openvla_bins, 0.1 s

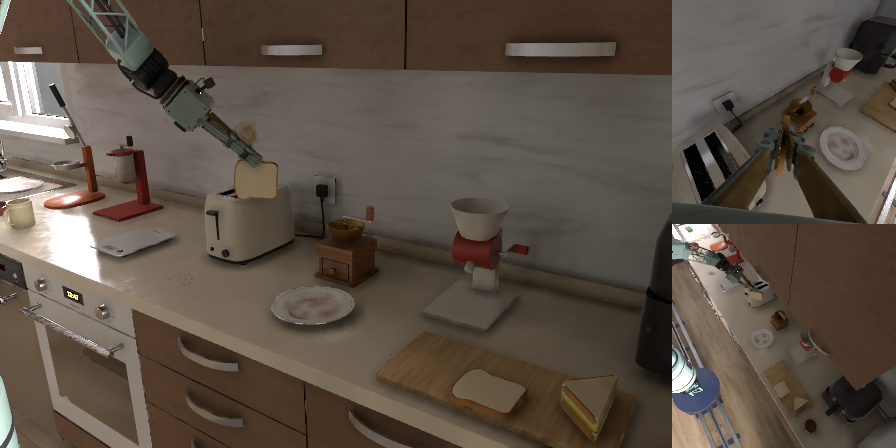R -218 -174 1488, 72 60 35, 11 40 -91, 6. Base. Camera 636, -2 -95 -32

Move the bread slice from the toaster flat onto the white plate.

138 139 116 131 141 133 11 128 128 128
